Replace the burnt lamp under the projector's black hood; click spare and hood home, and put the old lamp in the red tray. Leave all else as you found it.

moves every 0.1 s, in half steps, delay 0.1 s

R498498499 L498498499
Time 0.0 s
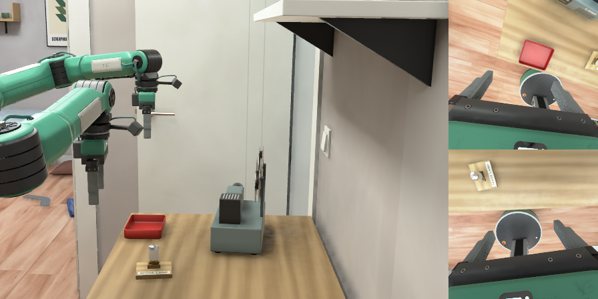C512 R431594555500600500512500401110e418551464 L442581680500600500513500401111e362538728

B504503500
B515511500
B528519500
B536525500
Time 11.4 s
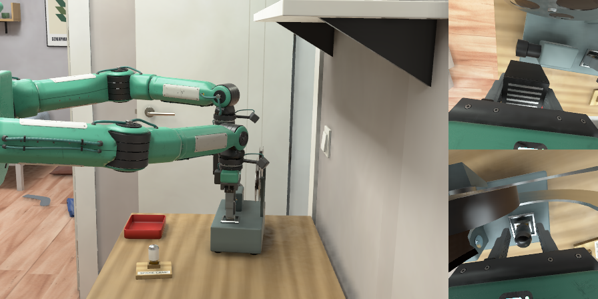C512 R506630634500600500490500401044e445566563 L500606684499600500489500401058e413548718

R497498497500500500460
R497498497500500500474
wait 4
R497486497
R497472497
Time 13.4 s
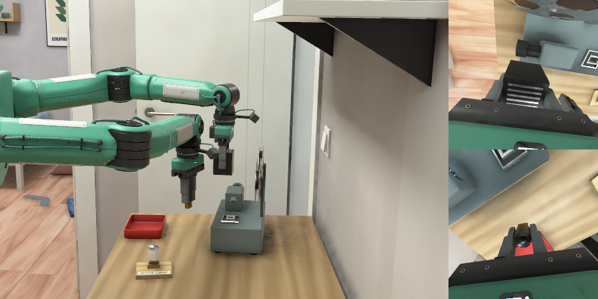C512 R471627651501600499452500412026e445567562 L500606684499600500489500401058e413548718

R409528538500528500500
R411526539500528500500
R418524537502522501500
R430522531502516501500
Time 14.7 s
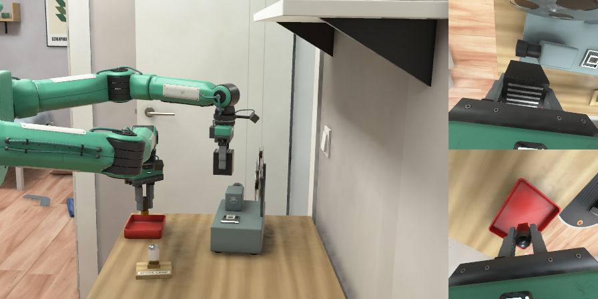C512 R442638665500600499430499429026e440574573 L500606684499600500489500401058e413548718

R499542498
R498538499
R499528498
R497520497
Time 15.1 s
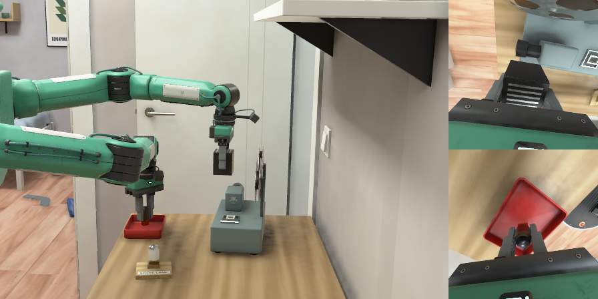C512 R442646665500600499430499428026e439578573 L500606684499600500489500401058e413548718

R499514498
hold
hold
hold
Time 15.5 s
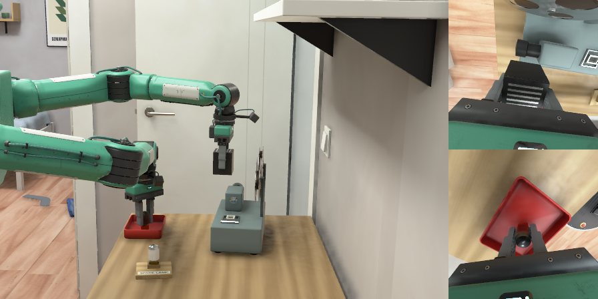C512 R441649665500600499430500428026e439579573 L500606684499600500489500401058e413548718

R499504498500500500520
hold
hold
R498498499
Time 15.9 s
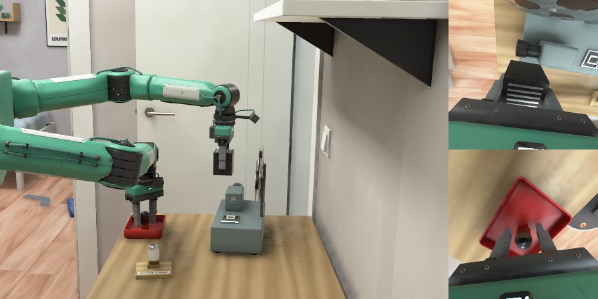C512 R442650665500600499430499428046e439579573 L500606684499600500489500401058e413548718

hold
hold
R499490498
R499480498
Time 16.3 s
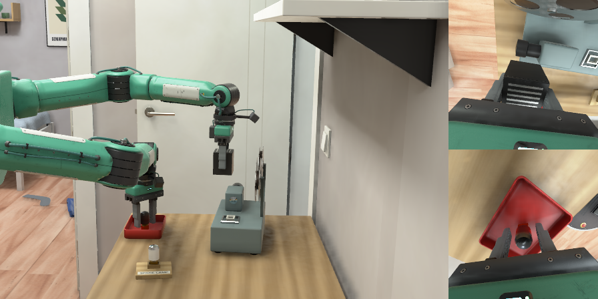C512 R441649665500600499430499428046e439579574 L500606684499600500489500401058e413548718

R499462498
R499440498
R499436489500504500500
R502446476500510500500
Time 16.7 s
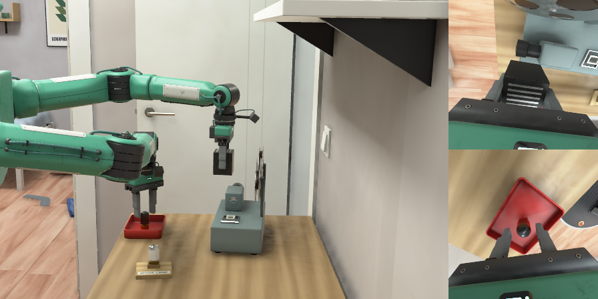C512 R442638664500600499429500429046e440573572 L500606684499600500489500401058e413548718

R508460453500518500500
R513470425500524500500e525498426
R518482406500526500500
R520492398500526500500
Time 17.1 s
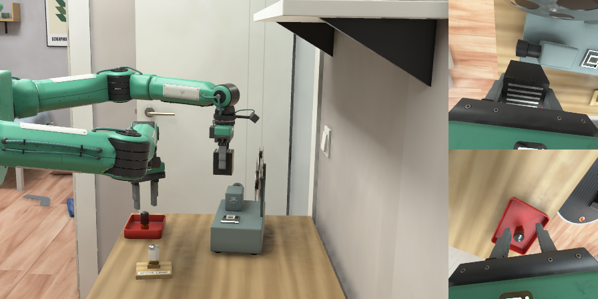C512 R445631650500600500419500442046e446571557 L500606684499600500489500401058e413548718

R519494395500526500503
R519496395500526500500
R518498397500528500500
R518498397500530500500
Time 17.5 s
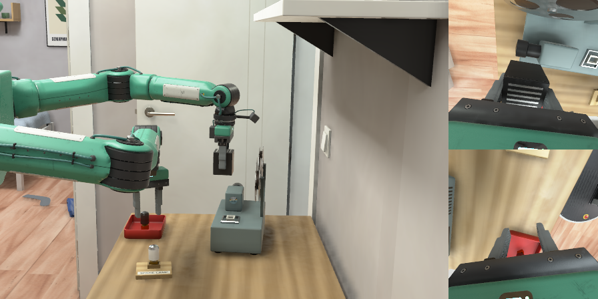C512 R449631627501600500408501460049e449571534 L500606684499600500489500401058e413548718

R521498396499530502500
R521498396499530502500
R517498401500526500500
R515498409500520500500
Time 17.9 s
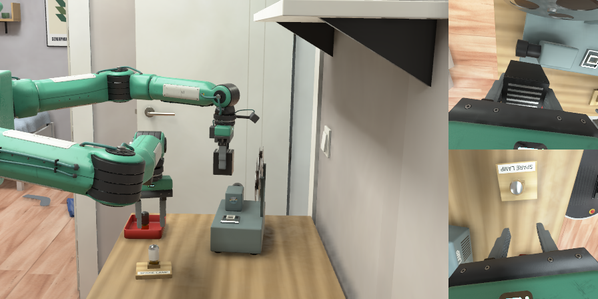C512 R454631604500600500402500481049e447571512 L500606684499600500489500401058e413548718

R513498427500514500500
R509498451
R505498474498502499500
L498498499
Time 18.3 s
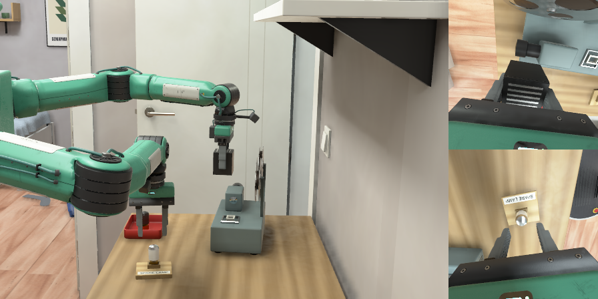C512 R457631593500600500401500488049e444571501 L500606684499600500489500401058e413548718

hold
R498498499
hold
R499502498
R499512498
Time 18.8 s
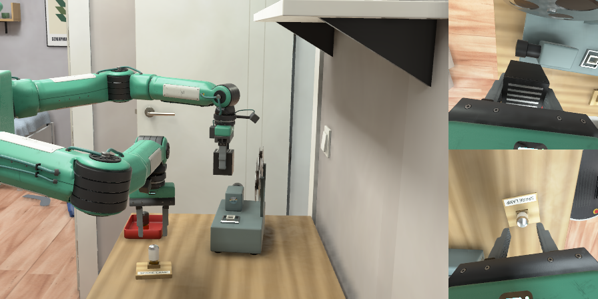C512 R457631593500600500401500488049e444571501 L500606684499600500489500401058e413548718

R499526498
R501540496
R501548498
R499550498502498501500
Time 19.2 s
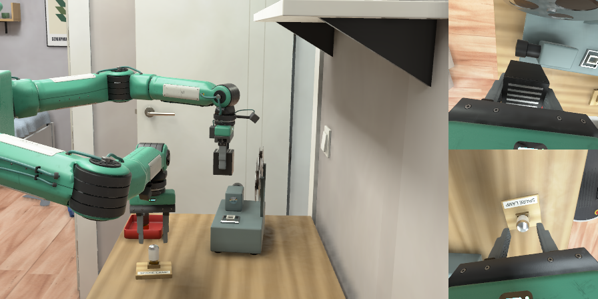C512 R457638592500600500401500488049e443575501 L500606684499600500489500401058e413548718

R499542498
R499528498500500500500
R498514499
hold
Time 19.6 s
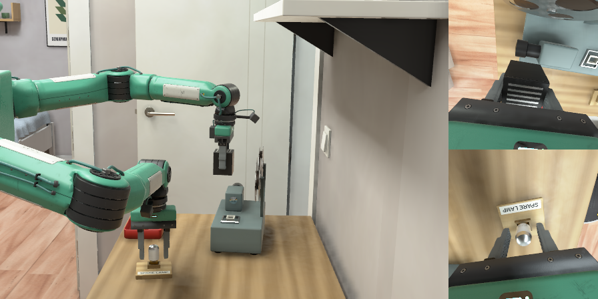C512 R457646592500600500401500487049e443579501 L500606684499600500489500401058e413548718

hold
R498498499500500500460
R498498499500500500460
R498498499500500500460
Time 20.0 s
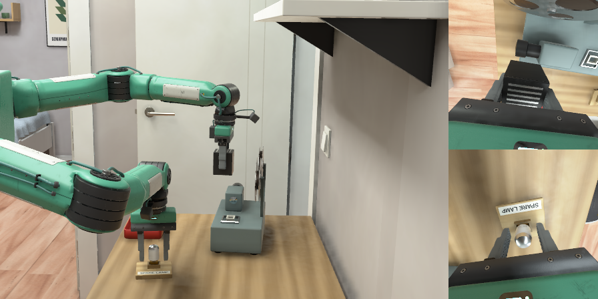C512 R457647592500600500401500487033e443579502 L500606684499600500489500401058e413548718

R498498499500500500474
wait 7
R500498500
hold
hold
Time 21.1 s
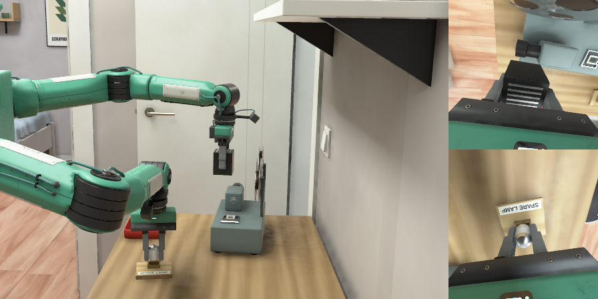C512 R457646592500600500401500487026e443579502 L500606684499600500489500401058e413548718

hold
R496486499
R496468499
R499446498
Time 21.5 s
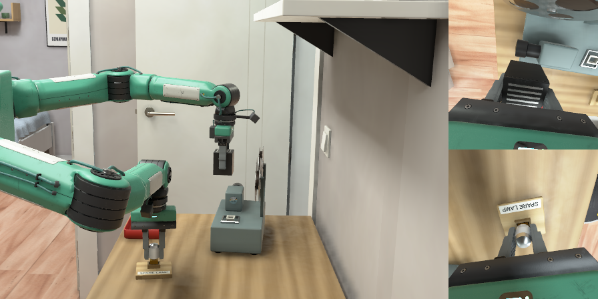C512 R457643592500600500401500487026e443577502 L500606684499600500489500401058e413548718

R500432500500498500500
R510432509500486500500
R520442518500474500500
R530454526500468500500
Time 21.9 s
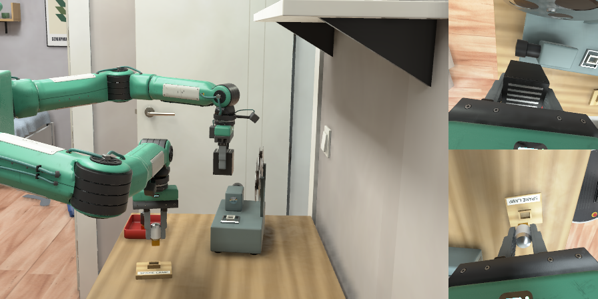C512 R460630594500600500403500477026e445570503 L500606684499600500489500401058e413548718

R535460532500464500500
R537466532500464500500
R535472532501466498500
R534478529501466498500
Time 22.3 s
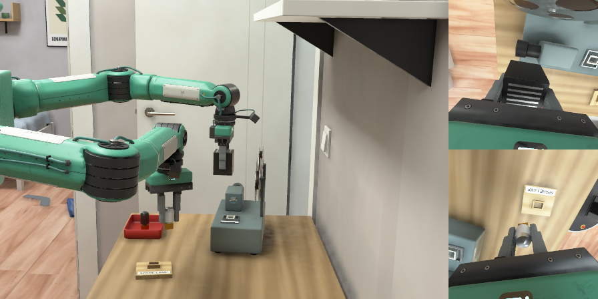C512 R468622602500600500412500452026e448566511 L500606684499600500489500401058e413548718

R534480529500466500500
R534484529500464500500
R536486530501464498500
R538488530501464498500
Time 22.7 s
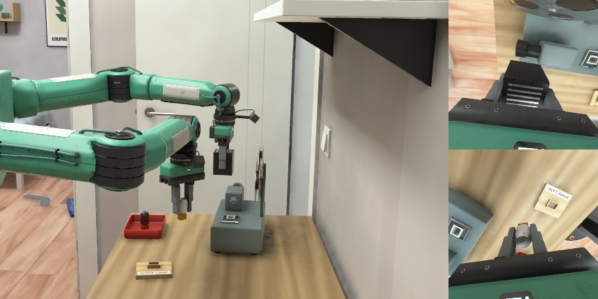C512 R476619609499600500429499430026e449563520 L500606684499600500489500401058e413548718

R539488533501464498500
R538490535500464500500
R540492535500464500500
R542494536501464498500
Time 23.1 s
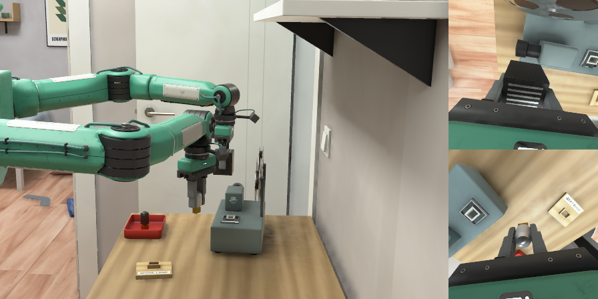C512 R486617617499600499451499413026e450561531 L500606684499600500489500401058e413548718

R542496536501464498500
R544498538501464498500
R546500539501464498500
R551502544500468500500
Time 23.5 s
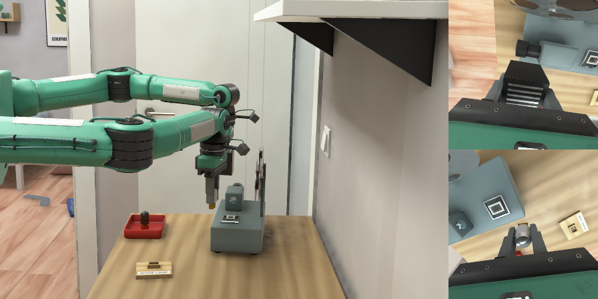C512 R496618626500600499477499403026e449561545 L500606684499600500489500401058e413548718

R552504545500474500500
R540504535501484498500
R526502521
R511498507
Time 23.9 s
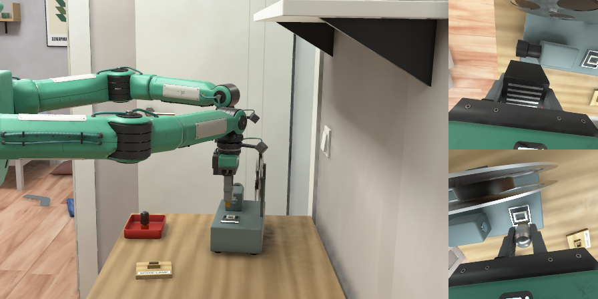C512 R505619634499600499490499401026e446560562 L500606684499600500489500401058e413548718

R502498499501500498500
R499498496
hold
R497500497
R495508497
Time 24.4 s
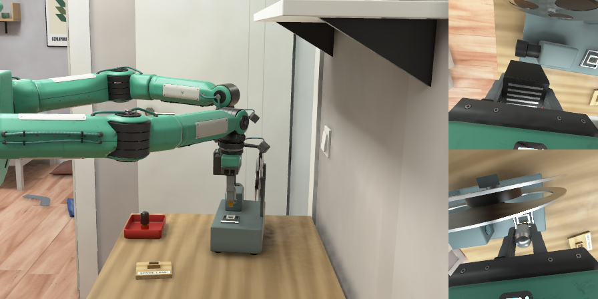C512 R506619634500600499490499401026e445560563 L500606684499600500489500401058e413548718

R495518497
R497530497
R497536497
R497532497
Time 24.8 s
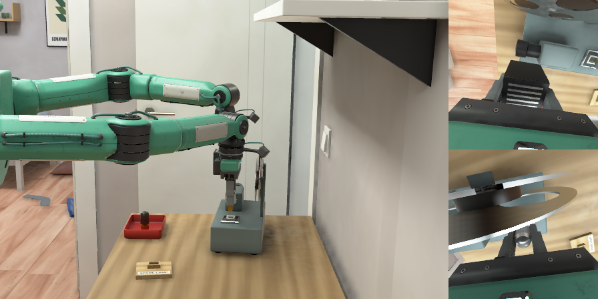C512 R506625634500600499490499401026e445564563 L500606684499600500489500401058e413548718

R497524497
R497520497
R497520497
R497520497
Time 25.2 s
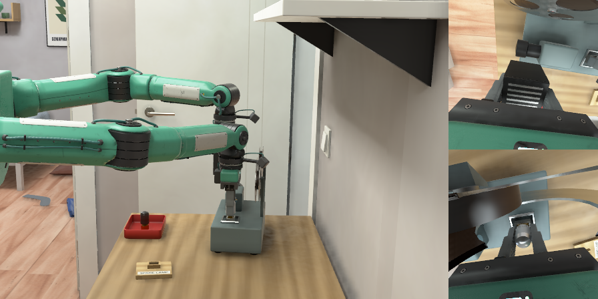C512 R506630634500600500490500401026e445566564 L500606684499600500489500401058e413548718

R496526499
R496528499
hold
hold
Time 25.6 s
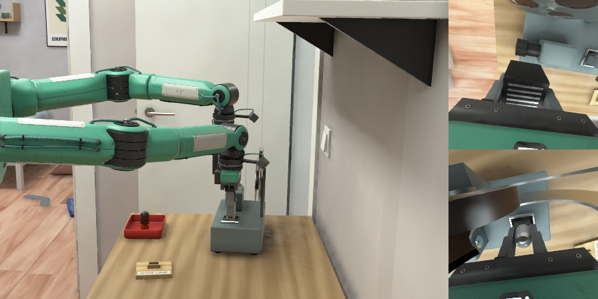C512 R506630634500600500490500401026e444566565 L500606684500600500489500401058e413548718

hold
R497520497
R497512497
R497502497
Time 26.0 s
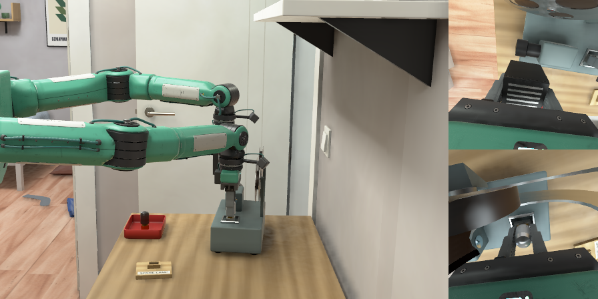C512 R506630634500600500490500401026e444566565 L500606684499600500489500401058e413548718

R497496497
R497494497
hold
hold
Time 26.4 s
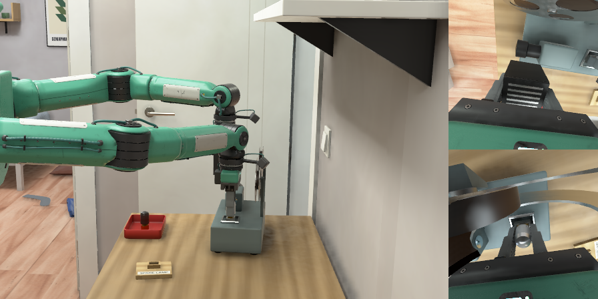C512 R506630634500600500490500401026e445566564 L500606684499600500489500401058e413548718

hold
R497494497500500500520
hold
hold
